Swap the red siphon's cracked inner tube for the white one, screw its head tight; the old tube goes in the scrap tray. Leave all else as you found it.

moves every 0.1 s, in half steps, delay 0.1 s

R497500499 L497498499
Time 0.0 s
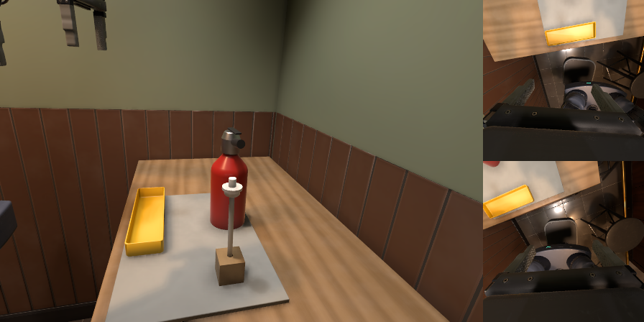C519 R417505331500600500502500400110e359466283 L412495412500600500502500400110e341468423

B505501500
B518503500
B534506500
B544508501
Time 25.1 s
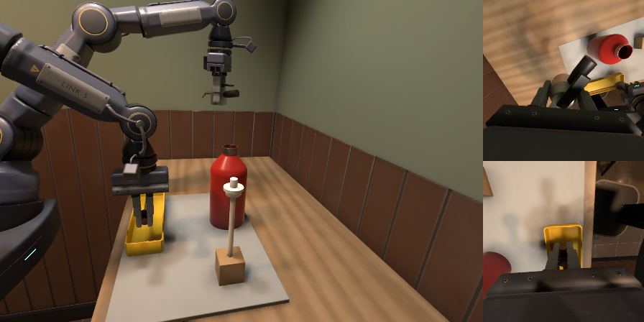C519 R448588381502600494404500473012e387488355 L482525453500600500487500401048e409483428

hold
hold
hold
R498512501
R499526503
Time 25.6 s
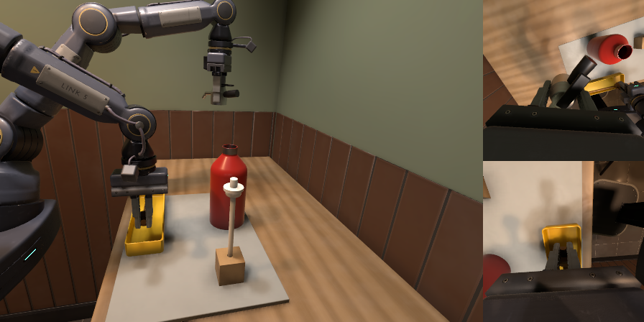C519 R448588381502600494403500474012e386488356 L482525453500600500487500401048e409483428

R499538503
R499542503
R498532501
R497516499500500500518
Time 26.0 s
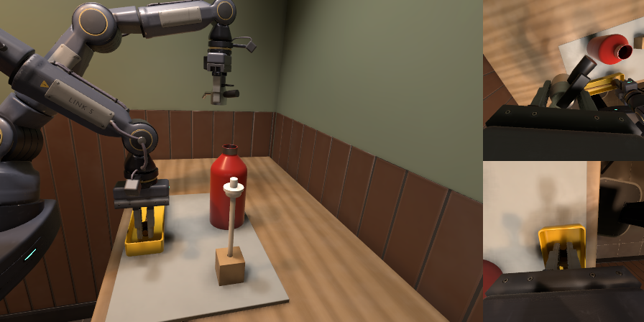C519 R448597382502600494403500474012e389492358 L482525453500600500487500401048e409483428

R497506499
hold
R499498498
hold
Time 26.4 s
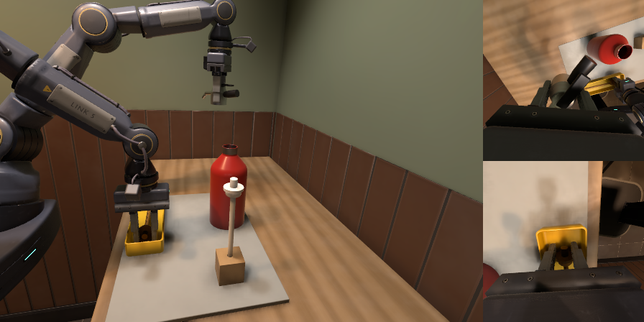C519 R448598382502600494403500474030e389493359 L482525453500600500487500401048e409483428

hold
hold
hold
hold
R499484498
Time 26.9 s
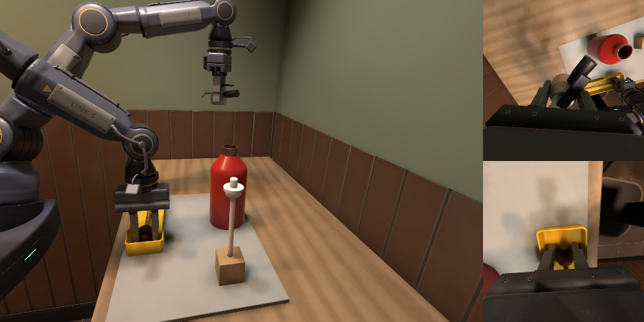C519 R448598382502600494403500474030e390493359 L482525453500600500487500401048e409483428

R499466498502498499514
R503446496503494496500
R510436493505488493500
R528444484512472483500
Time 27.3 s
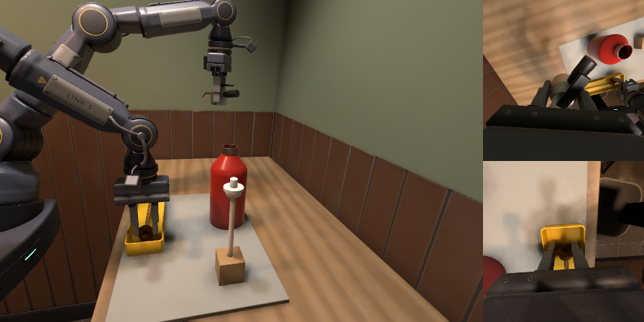C519 R449592382503600495404501472030e388490356 L482525453500600500487500401048e409483428

R546456475515456472500
R558464464515444459500
R565462456513436446500
R562456451507432438500
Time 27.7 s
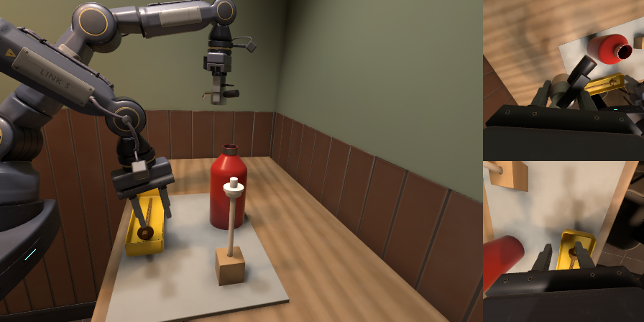C519 R458582377522597508419523446044e387480345 L482525453500600500487500401048e409483428

R560452450500434433500
R557446449494438427500
R553442451489444425500
R550440457485450422500
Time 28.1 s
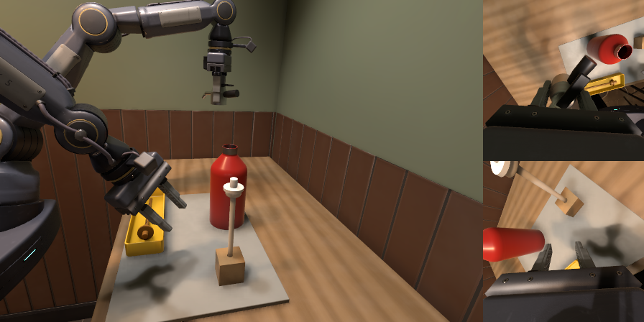C519 R471572366556577529472551419044e389471324 L482525453500600500487500401048e409483428

R547438460481454418500
R544436467480460416500
R541434475480468416500
R536436482480476420500
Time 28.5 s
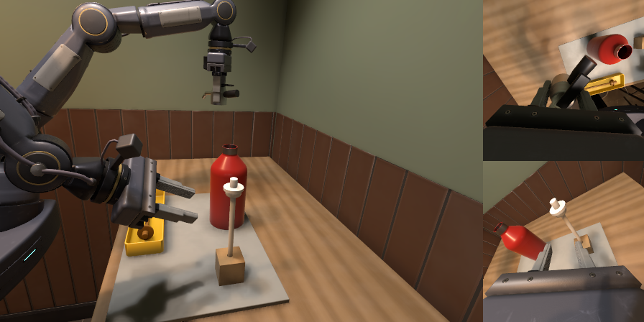C519 R482559358579542545530538412044e394470316 L482525453500600500487500401048e409483428

R530442489484482428500
R521458494488490445500e537530542
R514472497494494465500e526524534
R504484500498498483500
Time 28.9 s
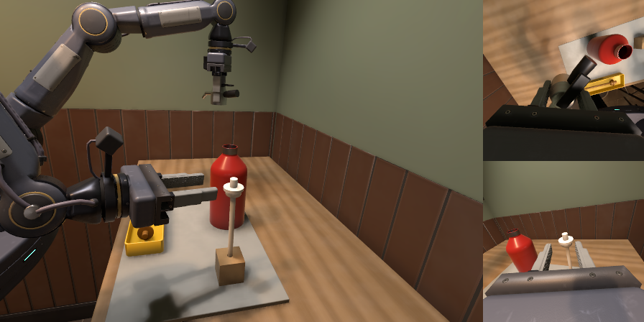C519 R488548355584506554554505416044e402476323 L482525453500600500487500401048e409483428

R501494497
hold
hold
hold
R508500503
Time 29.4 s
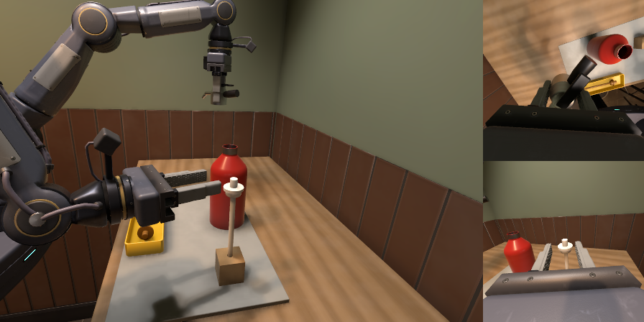C519 R489547356584500555555500416044e403477325 L482525453500600500487500401048e409483428

R518504509
R530506516
R538506521
R538504521
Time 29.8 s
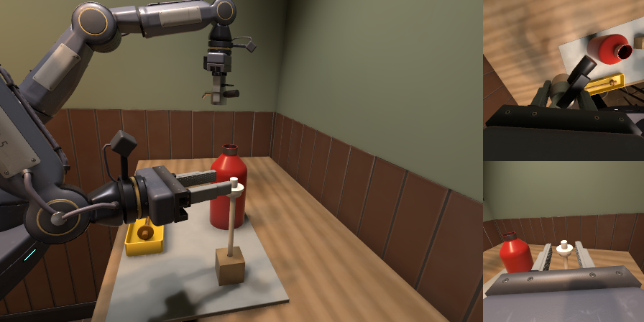C519 R493548358584500555555500416044e406479327 L482525453500600500487500401048e409483428

R532502520500500500464
R520500512
R509498504
R502498499
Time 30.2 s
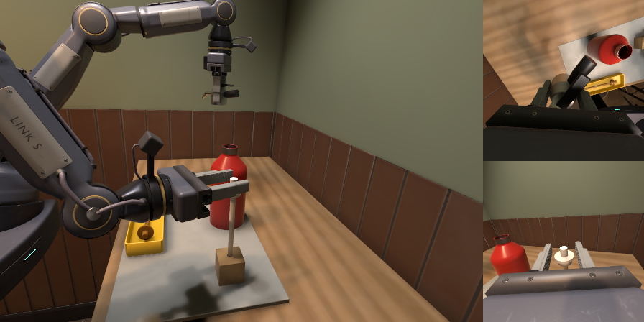C519 R501549363584500555555500416042e409482329 L482525453500600500487500401048e409483428

hold
hold
hold
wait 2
R497488499
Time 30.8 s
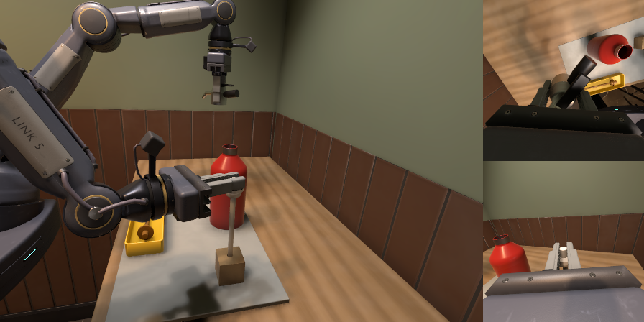C519 R501549363584500555555500416012e409482330 L482525453500600500487500401048e409483428

R497474499
R496446497e470474481
R498420496e456462471
R499396498e443454455
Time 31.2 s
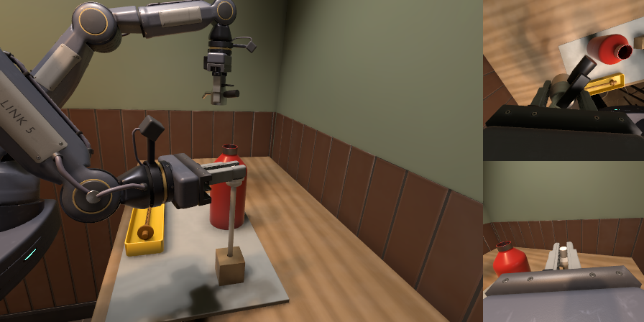C519 R501541363584500555555500416012e406479327 L482525453500600500487500401048e409483428

R498384501e439456446
R496384513500498500500e442464451
R493390530
R493394553501496497500
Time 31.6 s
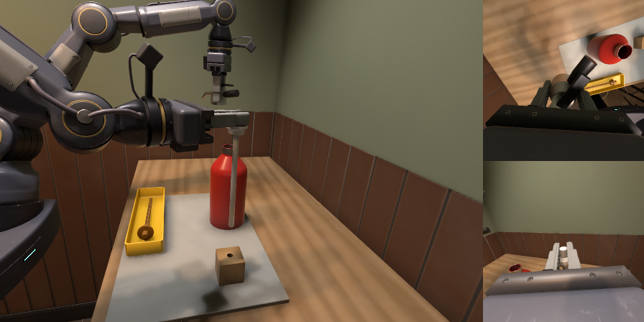C519 R501517365583501555555500417012e393470317 L482525453500600500487500401048e409483428

R490404568501494497500
R490406572500492500500
R488410573500492500500
R490430572500494500500
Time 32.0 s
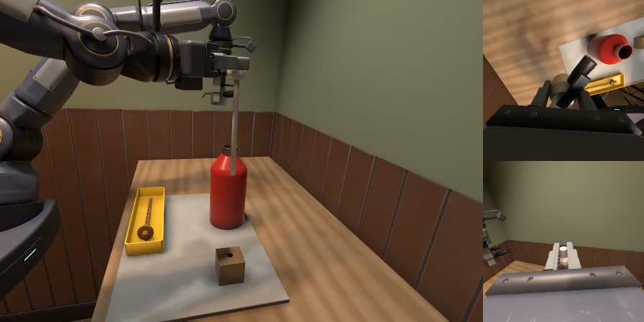C519 R500499378581500558558500419012e386467314 L482525453500600500487500401048e409483428

R489456575500494500500
R489482580502492499500
R486494588502492499500
R488502587500494500500e506522564
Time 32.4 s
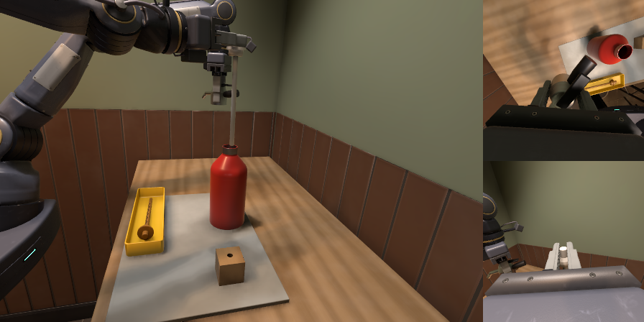C519 R498489397578500563563500422012e387468319 L482525453500600500487500401048e409483428

R489502580499494498500
R491500558
R493500535502498499500
R494498514
